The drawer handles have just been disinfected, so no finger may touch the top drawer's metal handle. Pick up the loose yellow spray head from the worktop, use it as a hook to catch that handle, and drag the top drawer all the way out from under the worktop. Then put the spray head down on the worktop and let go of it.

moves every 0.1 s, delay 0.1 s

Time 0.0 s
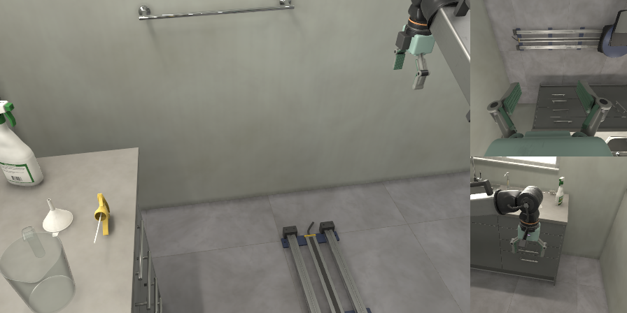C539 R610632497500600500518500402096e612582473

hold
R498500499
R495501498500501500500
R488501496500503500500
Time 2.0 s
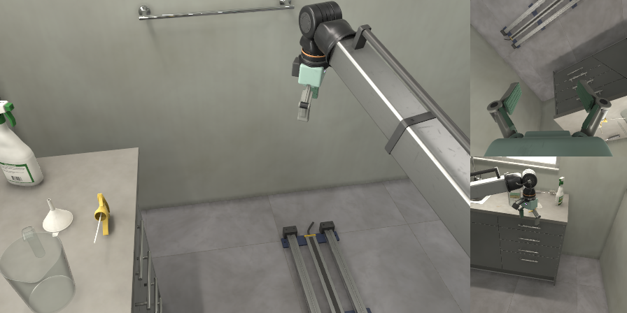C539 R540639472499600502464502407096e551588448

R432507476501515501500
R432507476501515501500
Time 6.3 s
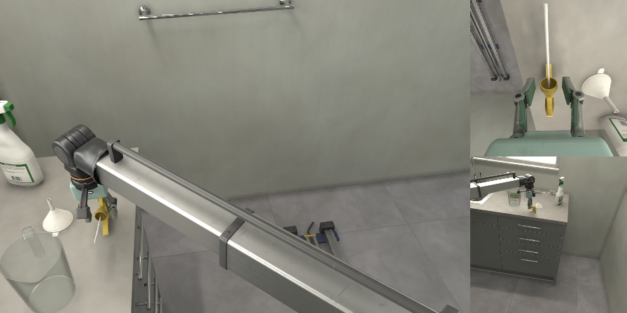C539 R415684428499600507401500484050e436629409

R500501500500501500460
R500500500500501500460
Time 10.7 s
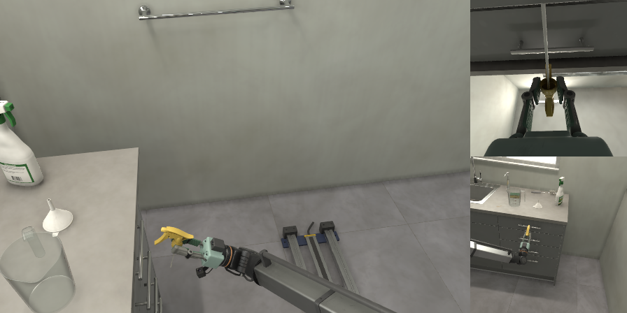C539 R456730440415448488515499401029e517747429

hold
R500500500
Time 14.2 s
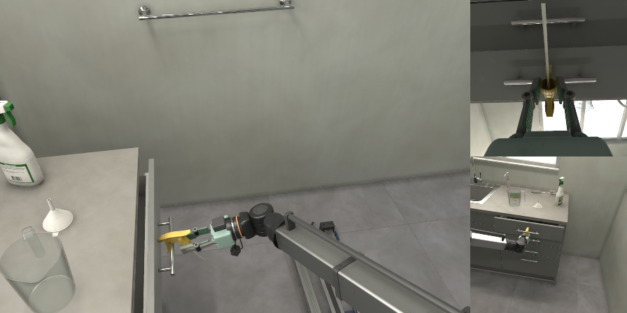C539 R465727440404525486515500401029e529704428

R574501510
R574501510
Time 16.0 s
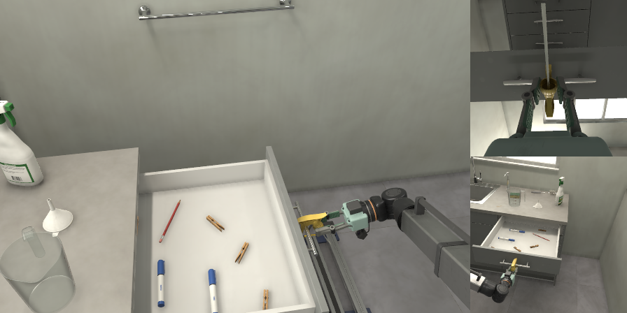C539 R558727454404525486515500401029e613704439

hold
R506501501
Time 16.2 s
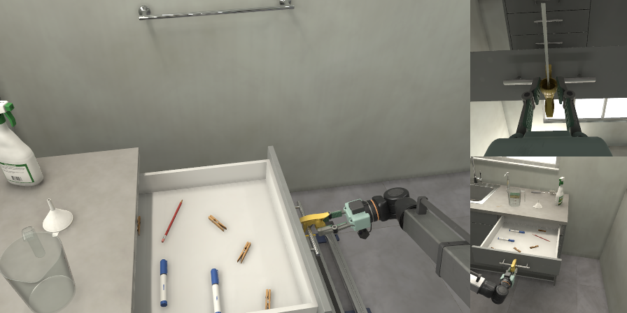C539 R558727454404525485515500401029e615704439

R506501501
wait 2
R505499501
R504496501
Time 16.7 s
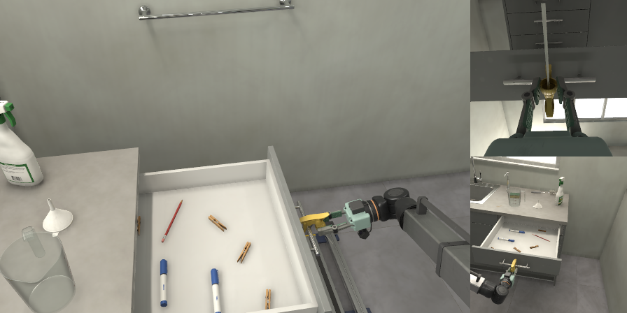C539 R559727454404525485515500401029e615704439

R503487501
R501476501
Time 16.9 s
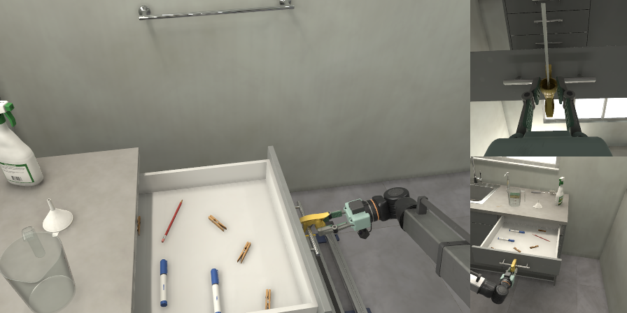C539 R559727454404526485515500401029e615703439

R502463500500501500500
R501452500499501499500
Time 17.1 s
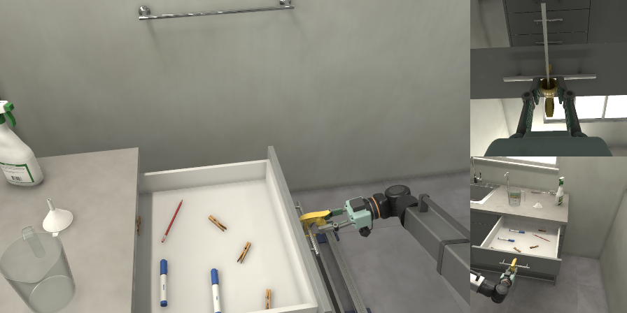C539 R559724454405526486515500401029e615701439

R499443500497504497500
R497438500495508494500
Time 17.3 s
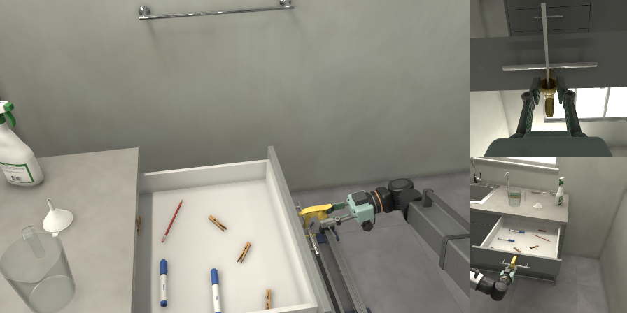C539 R560717454405527486514499401029e616694439

R491437499493512491500
R485438498491515489500
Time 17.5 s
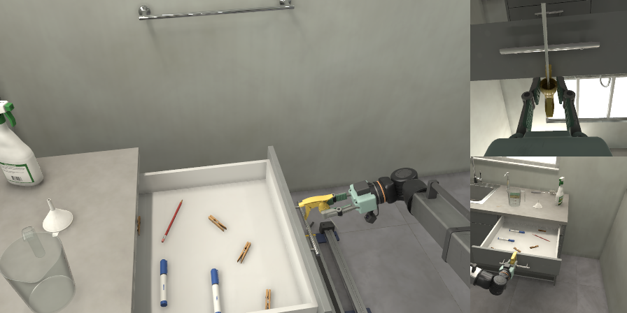C539 R559707455405529489511497401029e615684437

R474443496490517487500
R464449494489519486500
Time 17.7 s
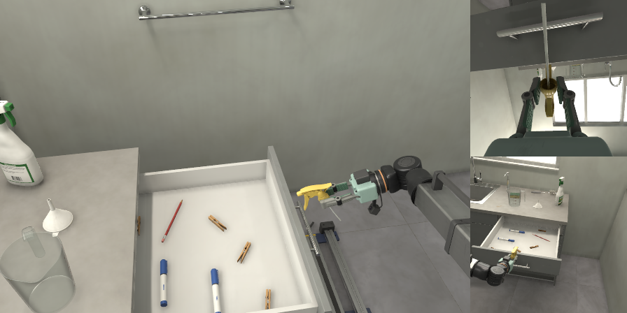C539 R557697454406535494503492400029e613672433

R453456492488520485500
R447461492488520484500
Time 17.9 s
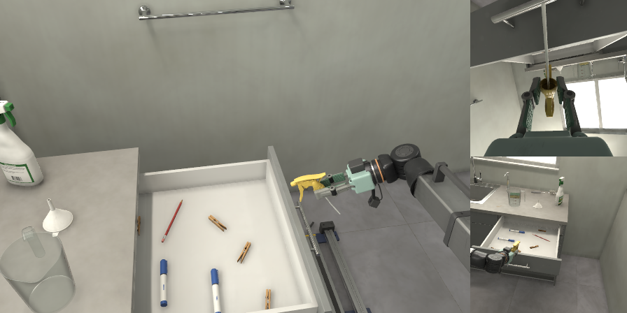C539 R552688453410543501492486401029e607660428

R442470491488520485500
R439477490489520485500
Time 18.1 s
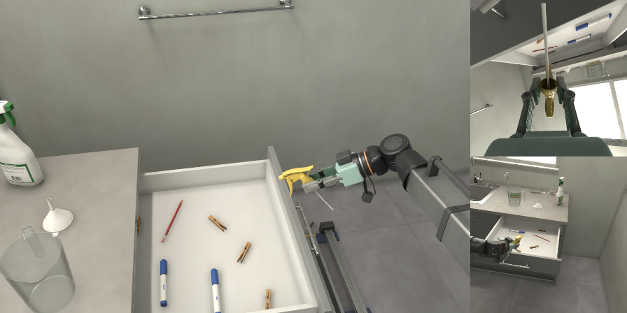C539 R543681452415551508479480404029e597650423

R436486489489519486500
R434491489490518486500
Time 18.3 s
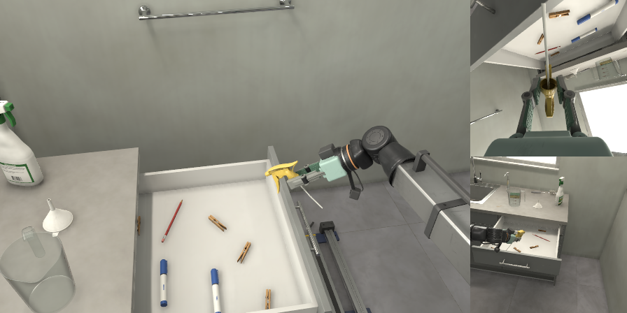C539 R534677450421560514466477409029e586642418

R433494489490518486500
R432496488490518486500
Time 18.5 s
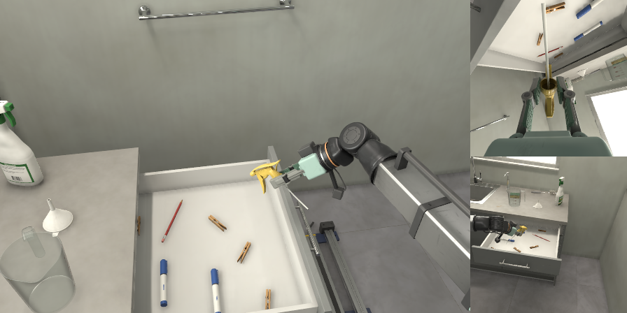C539 R523675448428567518455475414029e573637415

R432496488490518487500
R432496488489517487500
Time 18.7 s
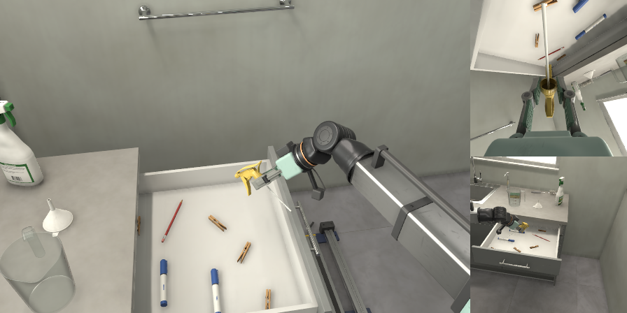C539 R512675446436574521445475421029e559633412

R432496488489517487500
R432496488489517486500
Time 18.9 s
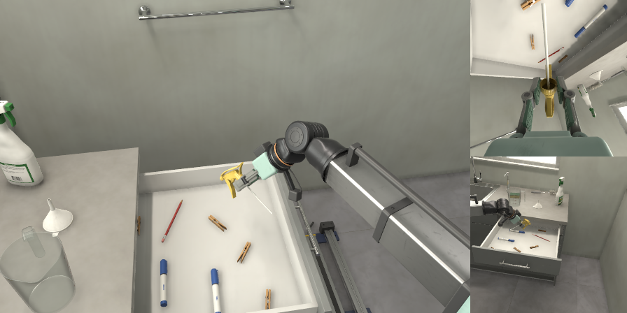C539 R500674444444580523435475428029e545630410

R432496487490518486500
R432496487490518486500
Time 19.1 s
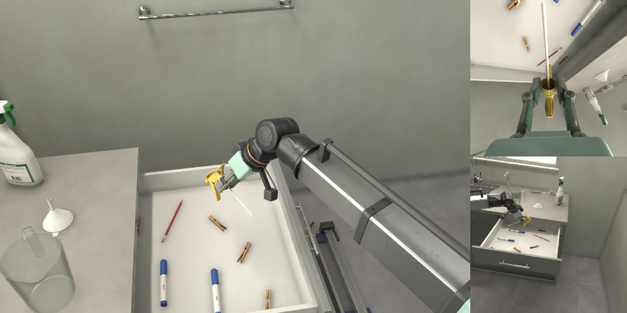C539 R489673442453585522427476436029e531627409

R432495487490518486500
R432496488489517486500
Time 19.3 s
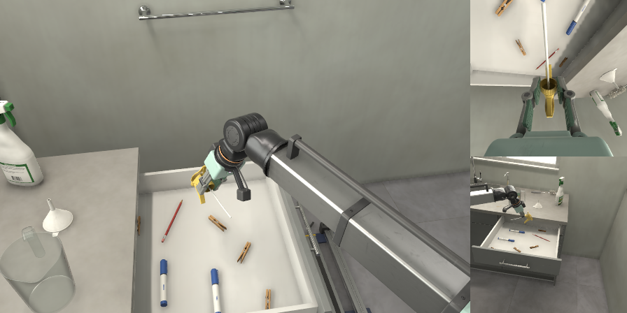C539 R478673440462590522419479445029e516624408

R432496488489517486500
R433497488490517486500
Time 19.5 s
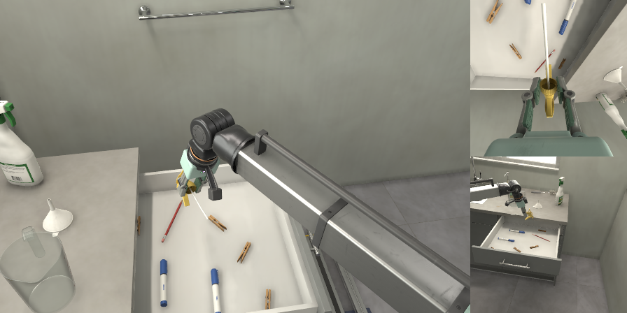C539 R467672437472594520412483455029e500621408

R434498488491515488500
R436500488492513490500
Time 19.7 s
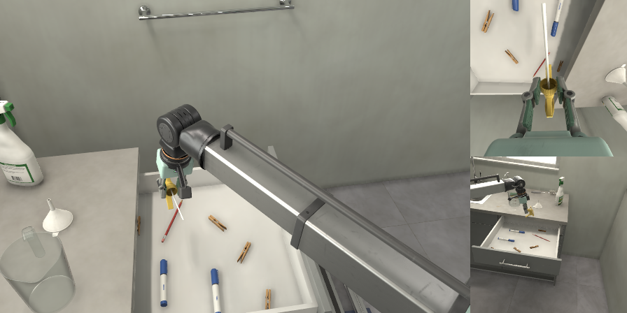C539 R456672435481597516407488465029e484619409

R438502489493510492500
R441505490495508493500
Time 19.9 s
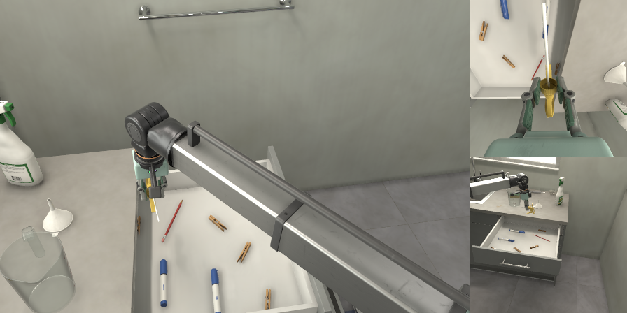C539 R445671433489599513404493473029e470618410

R443507491496507494500
R446510492497506496500
